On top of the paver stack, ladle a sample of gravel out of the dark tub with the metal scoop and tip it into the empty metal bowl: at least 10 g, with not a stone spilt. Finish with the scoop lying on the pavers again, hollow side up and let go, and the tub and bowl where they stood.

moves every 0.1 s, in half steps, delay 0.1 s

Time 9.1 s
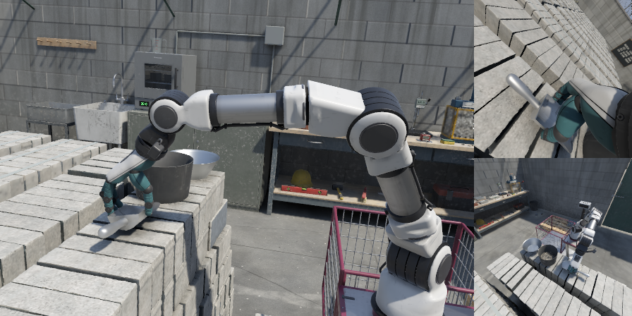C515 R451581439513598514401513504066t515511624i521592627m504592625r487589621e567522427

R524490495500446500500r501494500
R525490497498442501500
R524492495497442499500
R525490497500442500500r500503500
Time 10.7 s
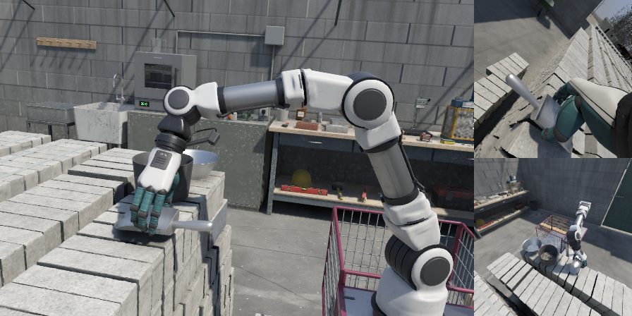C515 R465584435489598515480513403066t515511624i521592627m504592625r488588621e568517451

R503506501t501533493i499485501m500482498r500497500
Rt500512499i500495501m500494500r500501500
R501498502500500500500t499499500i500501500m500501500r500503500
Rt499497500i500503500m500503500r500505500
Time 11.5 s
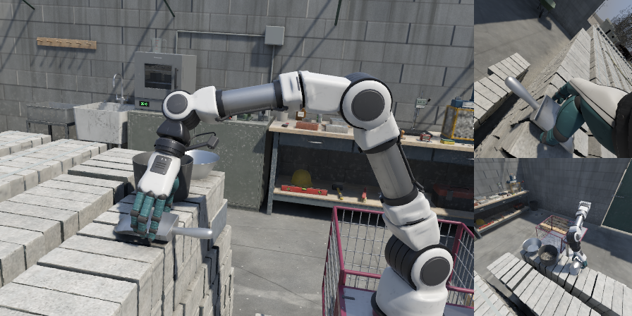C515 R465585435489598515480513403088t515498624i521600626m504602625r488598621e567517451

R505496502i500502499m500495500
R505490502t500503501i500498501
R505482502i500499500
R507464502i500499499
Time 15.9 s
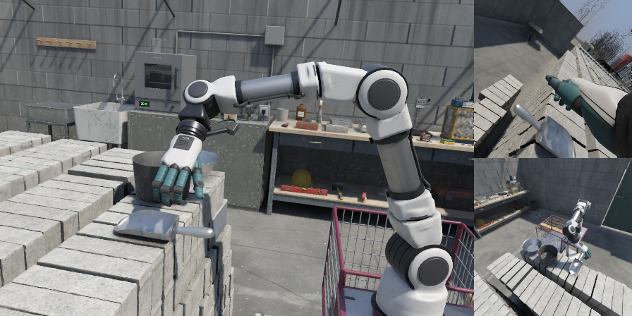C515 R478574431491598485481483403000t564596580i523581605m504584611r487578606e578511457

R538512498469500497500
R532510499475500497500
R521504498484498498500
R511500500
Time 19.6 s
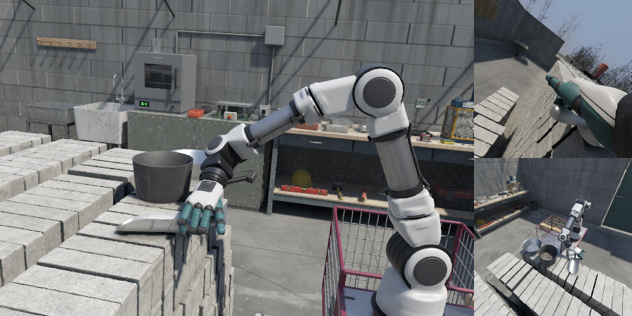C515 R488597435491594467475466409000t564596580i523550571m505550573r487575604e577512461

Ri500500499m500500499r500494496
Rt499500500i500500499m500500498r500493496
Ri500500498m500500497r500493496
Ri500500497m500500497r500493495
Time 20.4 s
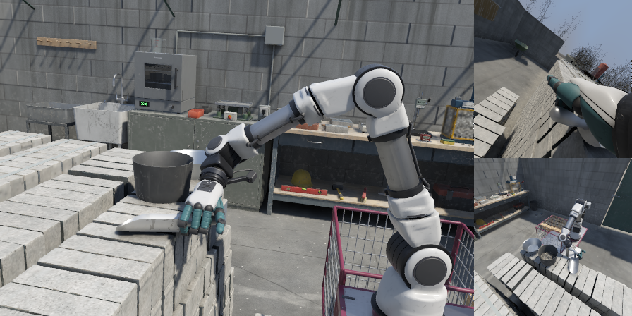C515 R488597435491594467475466409000t561598579i523550565m505550568r487561594e577512461

Ri500500497m500500496r500496497
Rt497501499i500501497m500501496r500497496
Rt497501499i500501497m500501496r500497496
Ri501501497m500501496r500497496
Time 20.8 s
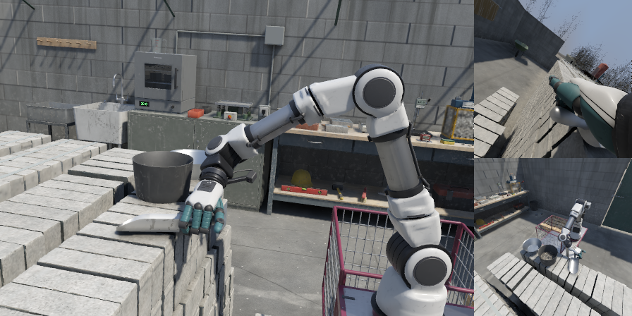C515 R488597435491594467475466409000t557599578i523550562m505550564r488556590e577512461

Rt498500500i501501497m500501496r500497496
Ri500501497m500501496r500497496
Rt499500500i500501497m500501496r500498496
Ri500501497m500501496r500498496
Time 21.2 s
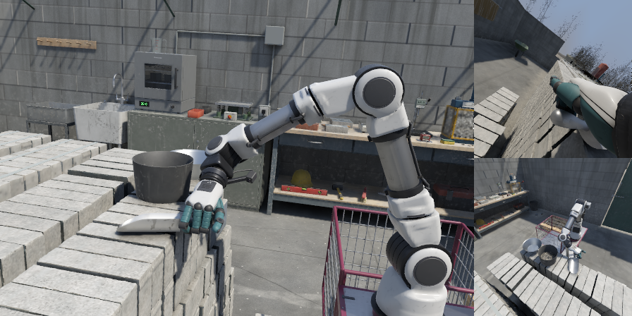C515 R488597435491594467475466409000t554600578i523549560m505548560r488552584e577512461

Ri500501497m500501496r500498496
Ri500501497m500501496r500498496
Ri500501497m500501496r500498496
Ri500501497m500501496r500498496
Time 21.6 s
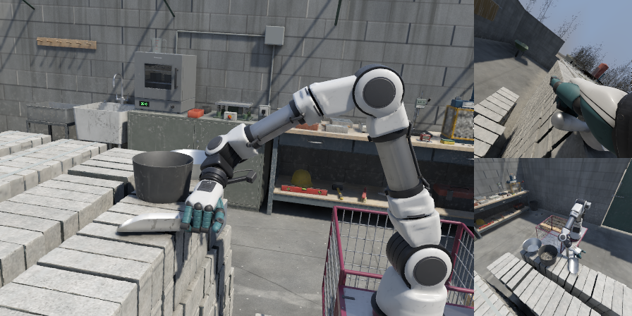C515 R488597435491594467475466409000t554600578i523548558m505546557r488550579e577512461

Rm500502496r500499496
Rm500502496r500499496
Rr500499496
Rr500499496
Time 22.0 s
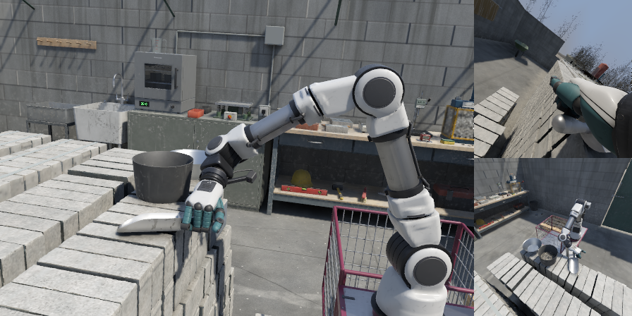C515 R488597435491594467475466409000t554600578i522547557m505545554r488548573e577512461

R503494501r500499496
R503490501r500499496
R503488501i501502498r500500496
R503486503r500500497
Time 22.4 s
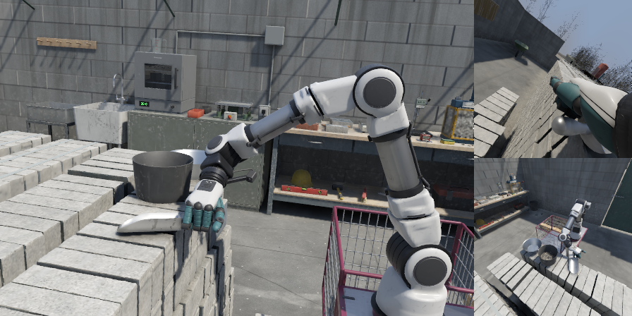C515 R488596435491594467475466409000t554600578i522547557m505545553r488547569e578511461

R503486503r500500497
R503486501r500500497
R501486502r500500497
R503486501r500500497
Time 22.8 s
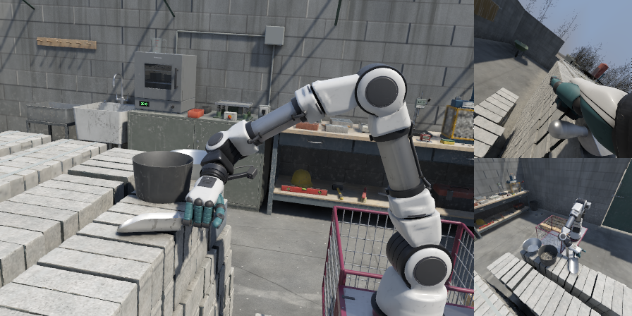C515 R488593435491594467475466409000t554600578i523546556m505545553r488547564e579511461

R503486503r500500497
R503486501r500500497
R503482501r500501497
R503478501r500501497
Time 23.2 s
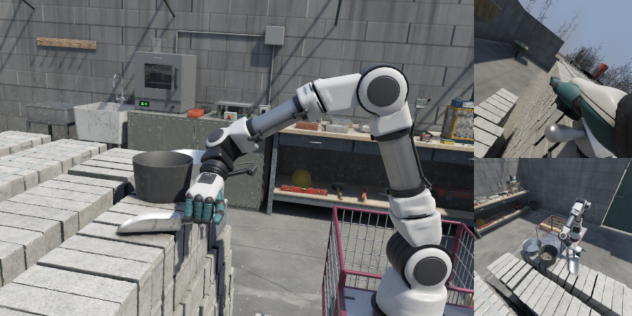C515 R488591435491594467475466409000t554600578i523546556m505545553r488547561e580511461

R503472503r500501497
R503468503
R503462501r500501497
R503460501
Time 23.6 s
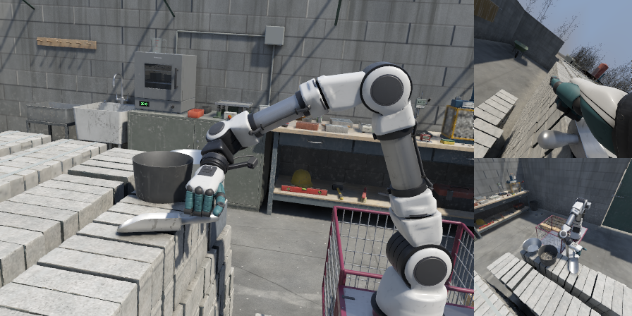C515 R488585435491594467475466409000t554600578i523546556m505545553r488547559e582510460

R503458501r499501497
R503456503r499501497
R503456501
R503456503499500498500r500501497
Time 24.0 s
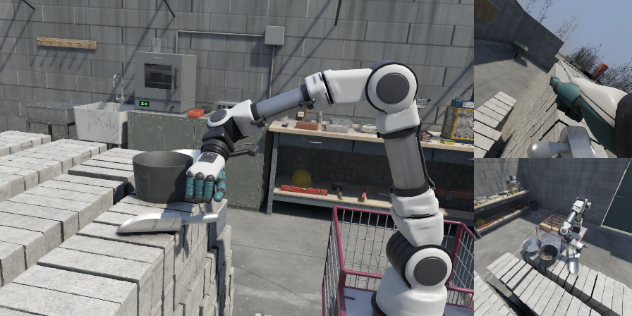C515 R488578435491594467475466409000t554600578i523546556m505545553r487546557e585509460

R506452504495502493500r500501497
R508444505491502487500r500501497
R512436508483502479500r500501497
R513428512479504474500r500501497
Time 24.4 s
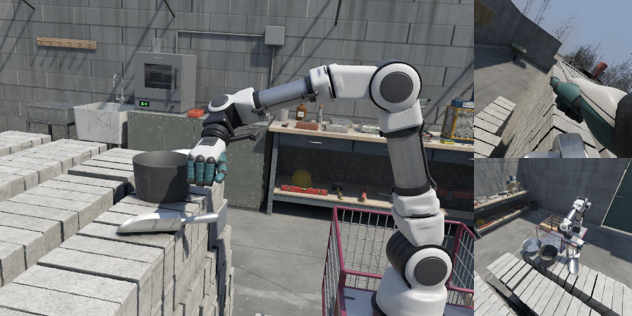C515 R490567435499592461471463412000t554600578i523546556m505545553r487545555e585509461

R512424519477504468500r500501497
R508420521476504464500r500501497
R501422525473504463500r500501497
R500420528473506463500r500501497
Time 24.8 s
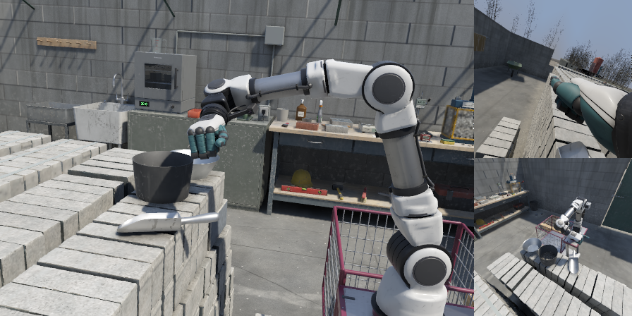C515 R491553438516584449460458418000t554600578i523546556m505545553r488544553e581510463

R496422534473506463500r500501497
R490424534474504465500r500501497
R483426539473504463500
R479426540473506463500r500502497
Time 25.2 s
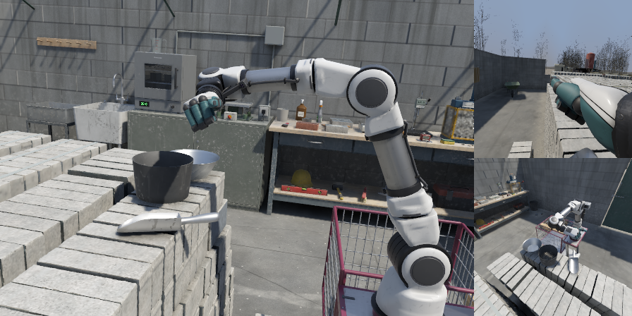C515 R490537444533567434447456428000t554600578i523546556m505545553r488543551e573514467

R477434539474508465500
R473440536474512467500r499502497
R470448527477518468500r499502497
R466452522479522467500
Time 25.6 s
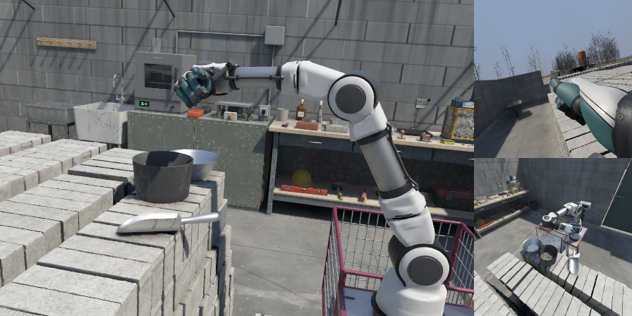C515 R485523450542546422432459440000t554600578i523546556m505545553r488543548e568517472

R464462518481524467500r500502498
R461466521483526466500
R462470523483526468500
R459472527483528468500
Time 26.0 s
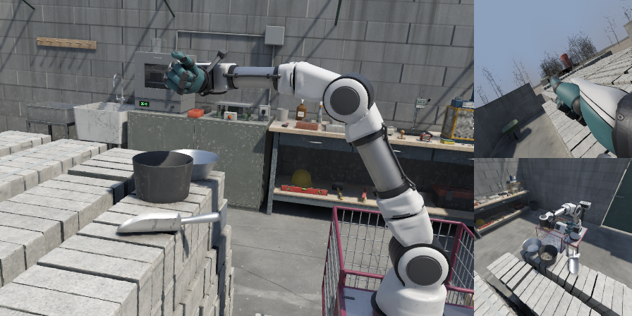C515 R477515454536526410414471457000t554600578i523546556m505545553r487542547e567518473

R458478529482528470500
R457480534482528470500
R457484538484526470500
R456488543483526468500
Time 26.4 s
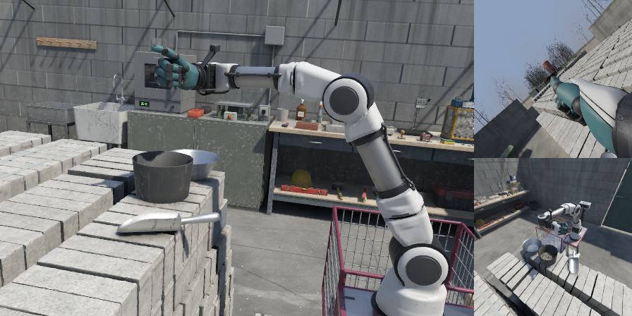C515 R465510460520506402403489479000t554600578i523546556m505545553r488542547e567518474

R457494544483528468500
R459498548484528470500
R460504552484526470500
R461508556483526468500
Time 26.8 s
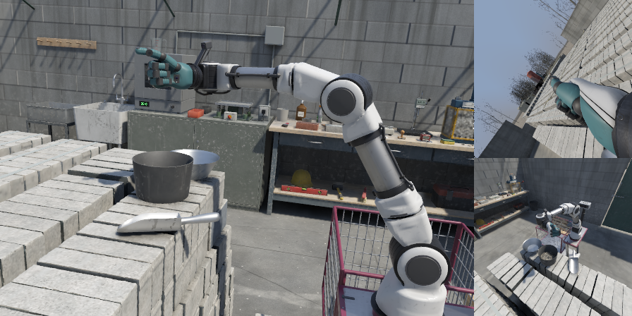C515 R457510468504494400400507496000t554600578i523546556m505545553r488542547e566519476

R463512555483526468500
R468514555485526472500
R473516551486522475500
R480514542488518479500
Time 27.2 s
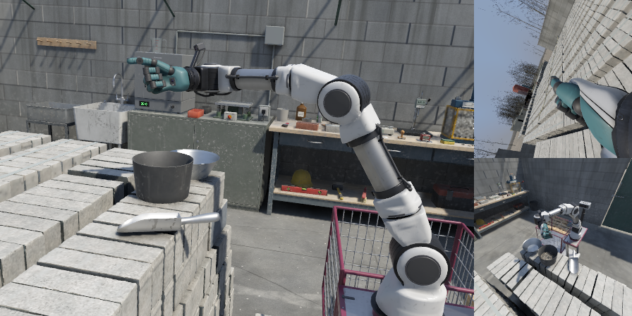C515 R448513480484484403405529511000t554600578i523546556m505545553r488542547e565520477

R489510528492512486500
R496504517497508493500
R501500508499504496500
R503496503
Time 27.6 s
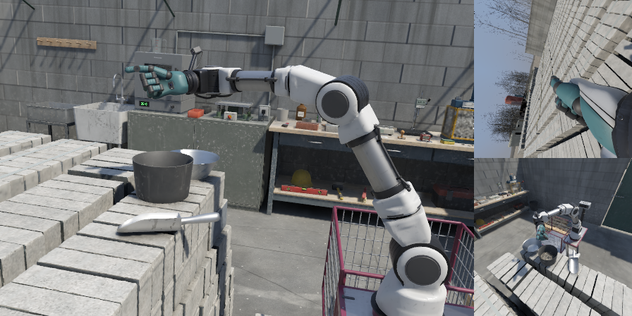C515 R445515485475481405409538517000t554600578i523546556m505545553r488542547e565520477

hold
hold
Ri500501497m500502496r500502497
Rt509492505i499491505m500499499r500501498
Rt518470521i498487533m500492521r501492508
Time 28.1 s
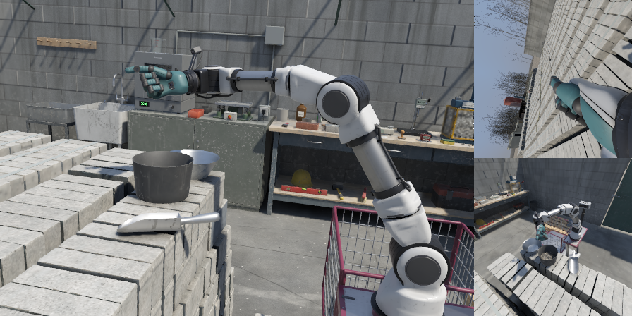C515 R445515485474481405409539517000t554600578i523546555m505545552r488542546e565520477

Rt508437539i497509562m500513560r502493544
Rt471412541i498556563m499552570r501534575
Rt448421526i500565537m499568549r499566565
Rt456449508i501547509m499545516r498565531
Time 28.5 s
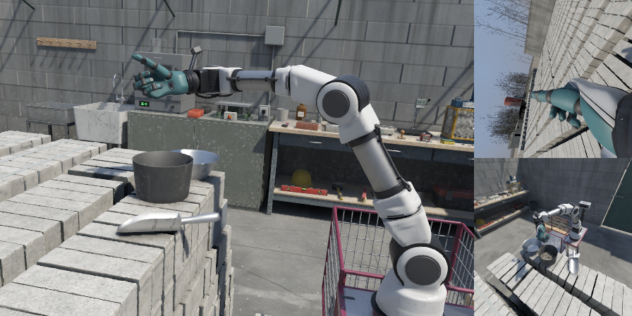C515 R445515485474481405409538517055t542513626i520582627m505583625r489565620e565520477

Rt479476498i501521498m499517501
Rt489489497i500511497m500509499r500515498
Ri500506498r500510498
Rr500507499
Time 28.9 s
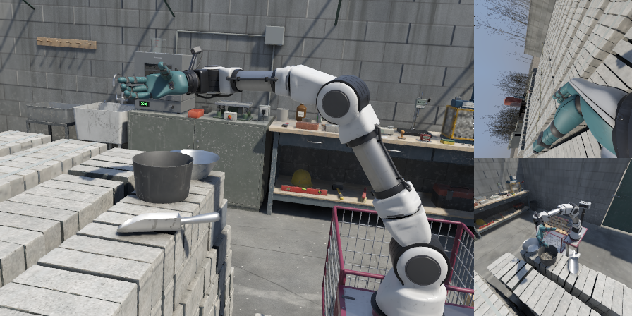C515 R445515485474481405409538517096t517489623i521603625m504605626r488604622e565520477

R504498500501498502500
R504500499504496505500
R506504493509492512500
R510508487512484521500
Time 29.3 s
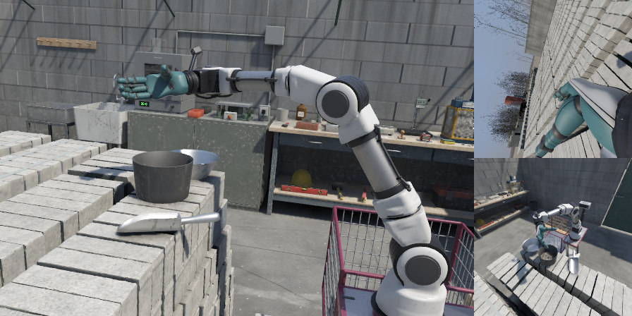C515 R445515484476482404408536516096t515488623i521604625m504606625r488607622e564520477

R513512478518476530500
R513518473525472537500
R516518468528470540500
R517520468529468542500
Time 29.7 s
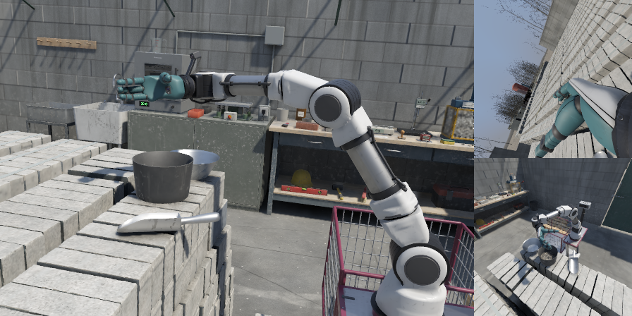C515 R448520478498496400401510501096t515488623i521604625m504606625r488607622e559524480

R517520466527466543500
R517520466527466543500
R517518466527466543500
R520518464529466542500
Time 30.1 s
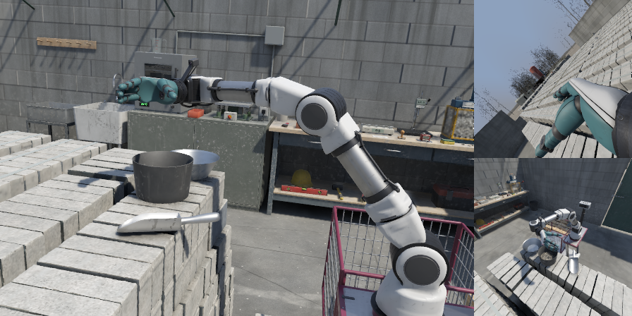C515 R451525471517516403403485480096t515488623i521604625m504606625r488607622e552531483

R520518462529466542500
R520518462529468542500
R520518464527468541500
R522518462527466543500
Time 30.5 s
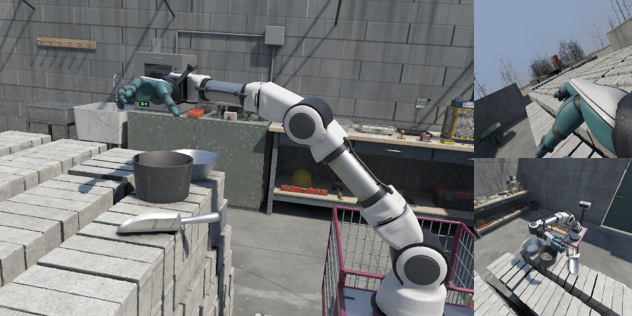C515 R456531463531546417421463451096t515488623i521604625m504606625r488607622e546536482

R520524464529466542500
R522528463529468542500
R523538465529468542500
R525544469527468543500
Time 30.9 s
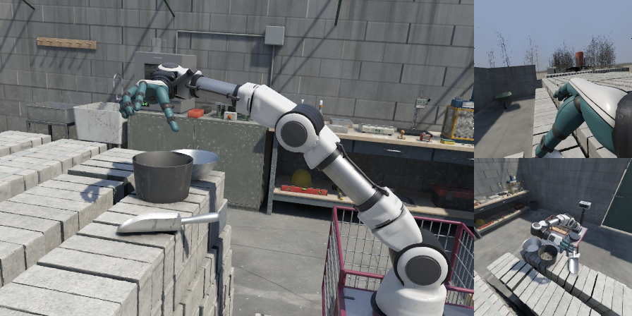C515 R460538456530571436448456427096t515488623i521604625m504606625r488607622e542538478

R525552469527466543500
R526556468529466542500e517476472
R525556471529468542500
R527558470530468544500
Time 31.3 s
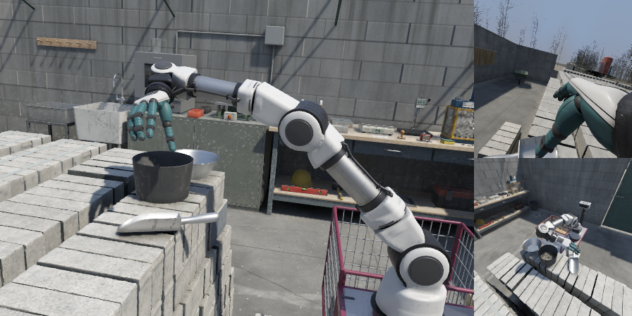C515 R463550451521587455476460411096t515488623i521604625m504606625r488607622e546533472

R527558470529468542500
R527556470529468542500
R525552475525470537500
R522542479523476532500
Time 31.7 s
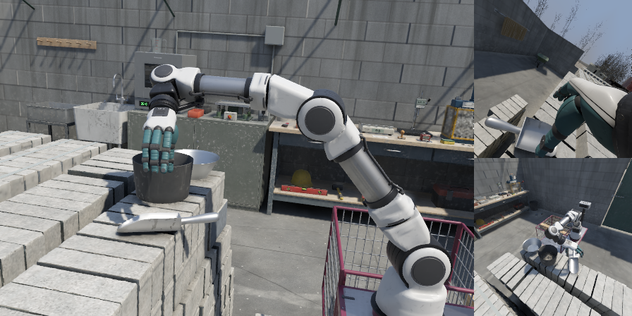C515 R467563445501597477507477403096t515488623i521604625m504606625r488607622e554525463

R515528488515484522500
R510514492509490513500
hold
R504498499501498502500
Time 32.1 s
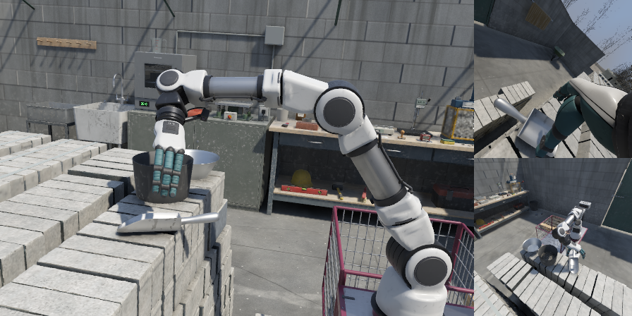C515 R469569443489598486520488403096t515488623i521604625m504606625r488607622e559522460

hold
hold
R503502503t500502501i500499501m500498500r500498500
R501512504t500504501i500497501m500499500r500497500
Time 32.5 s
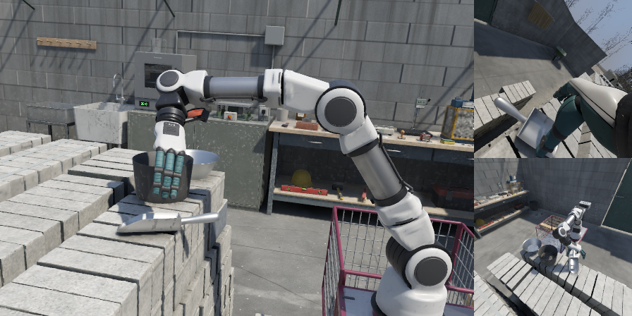C515 R469569443489598486521488403096t515488623i521604625m504606625r488606622e559522460

R501528502t500512503i500493502m500496500
R499542503t500501500i501500500m500498500
R499548503498500501500i500502500
R500548504t500495499
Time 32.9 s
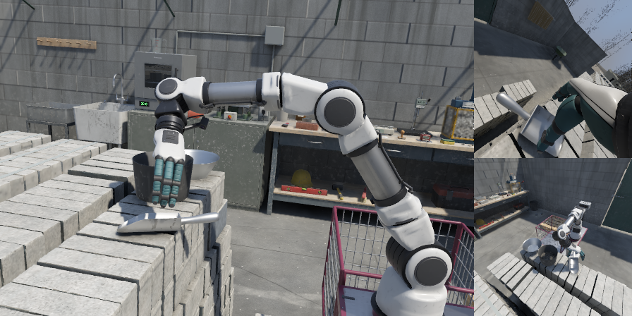C515 R468576443489598486520488403093t515494625i521601626m504603625r488604622e558523460

R501542504
R503534501
R503518501
R503508501
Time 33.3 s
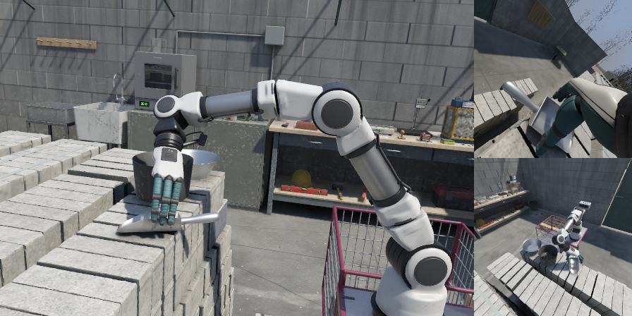C515 R468585443489598485520487403096t515490624i521601626m504603625r488604622e557523460

hold
hold
Rt500506501i500498500m500495500r500496500
Ri500498500
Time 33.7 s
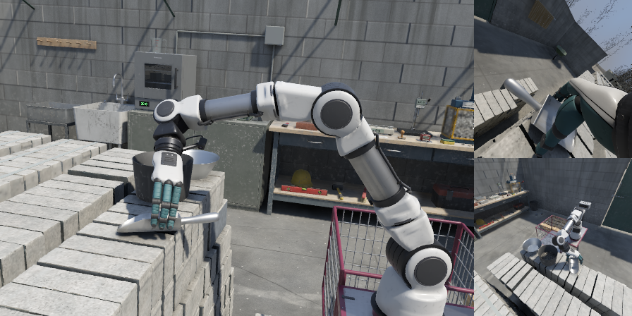C515 R468585443489598485520487403095t515492624i521600626m504602625r488603622e557523460

Rt500505500m500495500r500496500
Rt500503500m500495500r500495500
Rt500503500i500508498m500495500
Rt500504500m500495500r500495500
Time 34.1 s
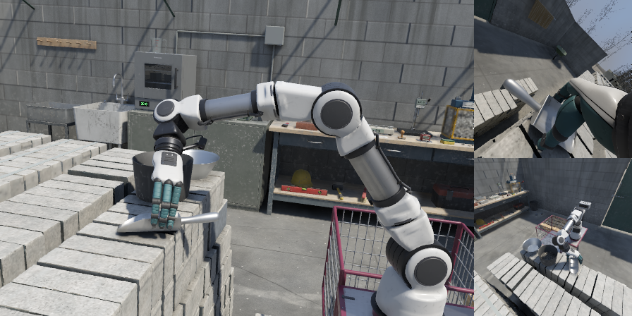C515 R468585443489598485520487403084t515497625i521596627m504596625r488597622e557523460

Rt500504500m500495500r500495500
Rt500504500m500495500r500495500
Rt500503500m500495500r500495500
Rt500503500m500495500r500495500
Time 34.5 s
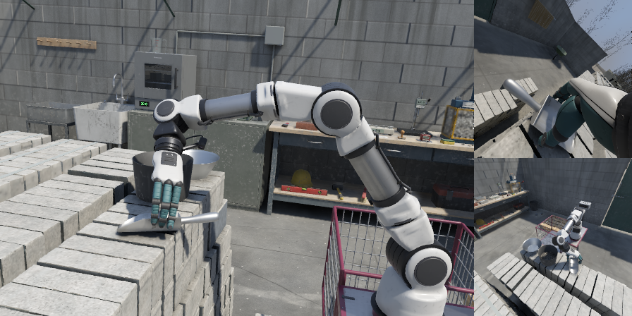C515 R468585443489598485520487403080t515502625i521603625m504590625r488591622e557523460

Rt500503500m500495500r500495500
Rt500508500i500496501m500498500r500502500
Rt501527498i500485503m500494499
Rt502543493i500476504m500489498
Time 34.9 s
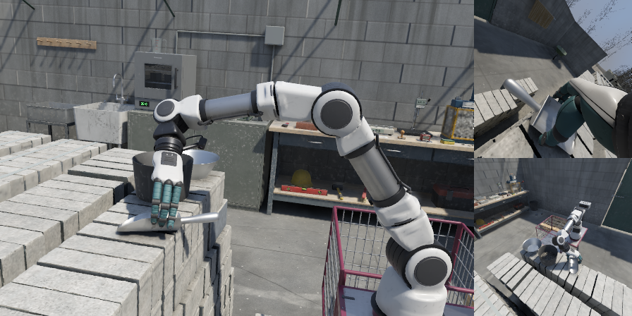C515 R468585443489598485520487403075t516504625i521600626m504588625r488590622e557523460

Rt502543491i500479502m500484497r500492500
Rt502545489i499479501m500482497r500493500
Ri499480501m500482497
Rt503547488r500495500
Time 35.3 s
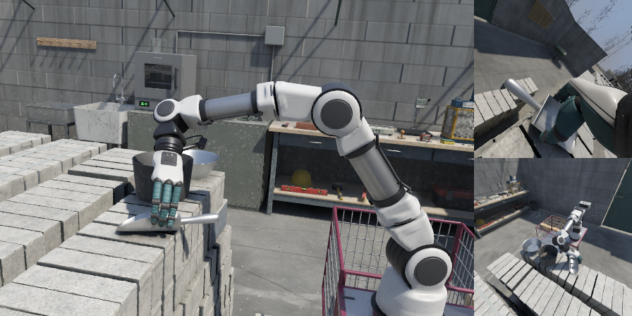C515 R468585443489598485520487403069t515506625i520592628m504587625r488588622e557523460

Rt503547489i500482501
hold
R503496503t502547489i500482501m501485498r500497500
R503492501500502500500
R501484497500508500500
R501478491500514500500
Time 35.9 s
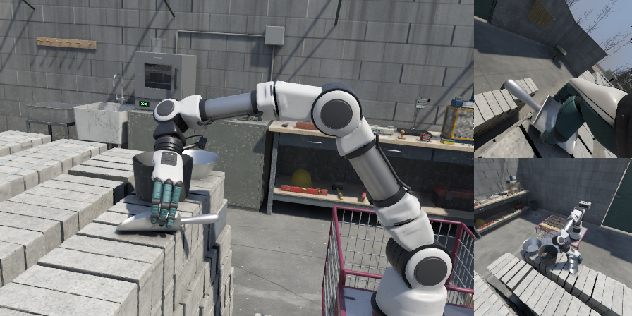C515 R468585443489598485519488403069t516506625i521592628m504586625r487588622e557523459

R497480482498528501500
R492486475498540501500
R493494471500544500500
R494502472500540500500t503548488i499482500r501500500
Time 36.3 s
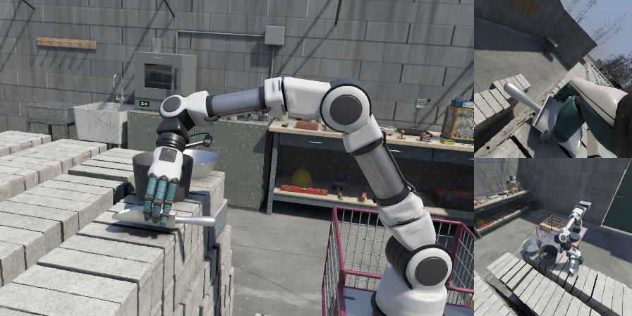C515 R466582438486598488494487401067t514506625i521592628m504584626r487587622e564519457

R495508482501530502500i499482500r500503500
R499510492501518502500
R501508497t506546489i499482500m500488497r500498500
R502504499t504536494i499488501m500491498r500495500
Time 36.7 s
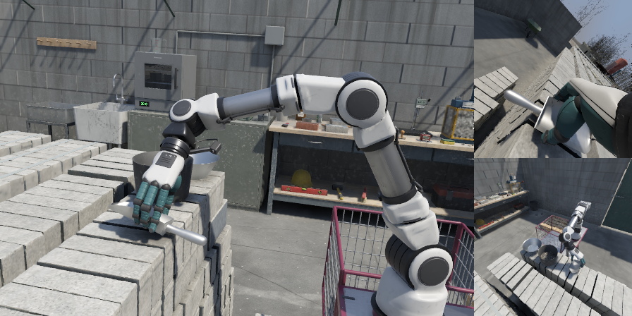C515 R465585435484598491480488403066t513507625i521592628m504584626r488589622e567517455

Rt501512500i500496501m500497500r500498500
Rt500499500i500501500m500501500r500503500
Rt500497500i500502500m500503500r500506500
Rt500496500m500505500r500508500
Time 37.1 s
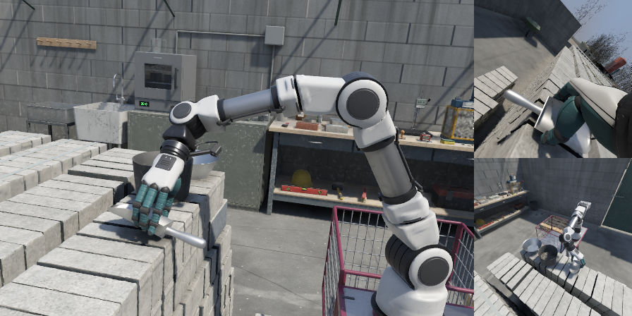C515 R465585435484598491480488403071t513504624i521593628m504586626r488589622e567517455

Rt501485498i500507498m500515499r500510500
Rt502486499i500511497m500512500
Rt502494500
Rt501502501i500508498m500501500
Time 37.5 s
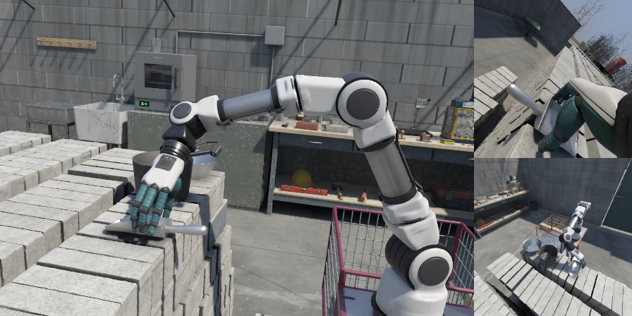C515 R465585435484598491480488403094t514490623i521599626m504598625r488598622e567517455

R503490503t501505501i500504499
R505482502t500503500i500501500
R507464502i500497501
R511448500i500494501
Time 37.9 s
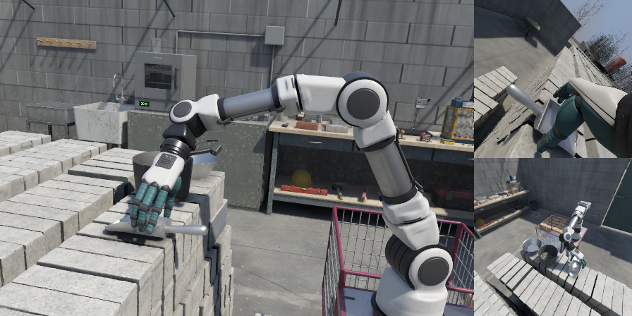C515 R465582435484598491480488403091t515495624i521604625m504598625r488599622e568516455

R511438500i500494501
R511442500i500497500
R509458501
R504472500
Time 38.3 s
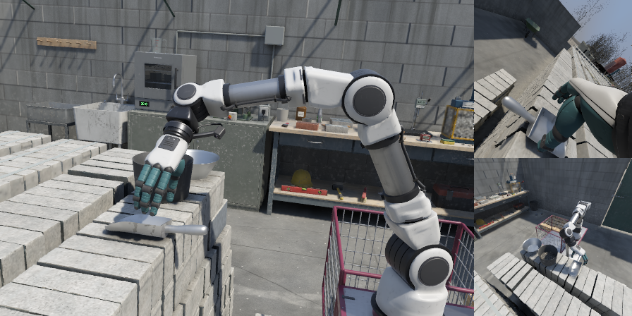C515 R467572435484598491480488403088t515495624i521598626m504598625r488599622e571515455

R503486501
hold
hold
hold
Rt501500500
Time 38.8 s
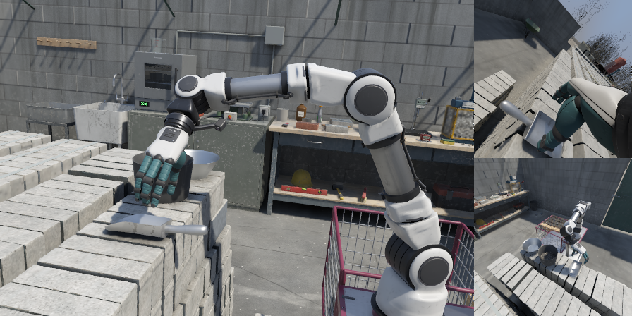C515 R467570435484598491480488403089t515495624i521598626m504598625r488599622e571515455

Rt517510502i501508497m500504500r500501500
Rt547537495i502519493m500514498r499509498
Rt557564478i504536480m500532493r498519495
Rt537581459i504535476m501547480r496535484
Rt497575455i503522482m501533484r496530484
